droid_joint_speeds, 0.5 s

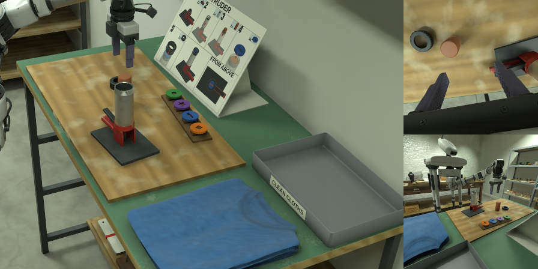R joints -74 107 72 92 -109 -106 153, 693 208 190, 0 0 -100, 5 -100 0, 75. Torso joints 585. Base. Camera 16 -1395 1087, 43 72 -55, 88 -48 5

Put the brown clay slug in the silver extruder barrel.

[0.00, -0.10, 0.17, -0.14, 0.15, 0.11, -0.01, 0.32, 0.002, 0.000, 0.000, 0.000]
